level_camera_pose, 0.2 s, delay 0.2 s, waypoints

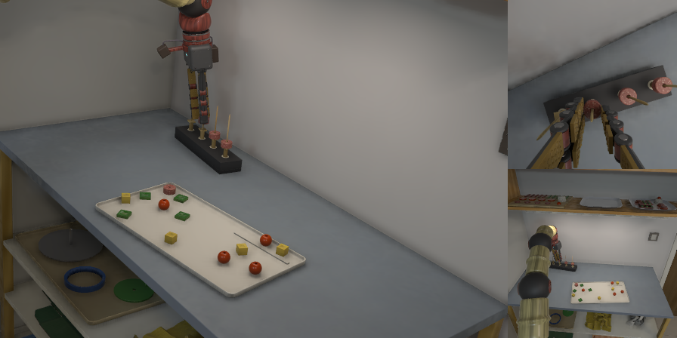R -56 595 1678, 15 99 4, 29 0 -96, 24. Base. Camera 691, 5 40 92, 99 -12 0
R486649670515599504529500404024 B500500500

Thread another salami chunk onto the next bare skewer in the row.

R486654669515599504529500404036 B500501500
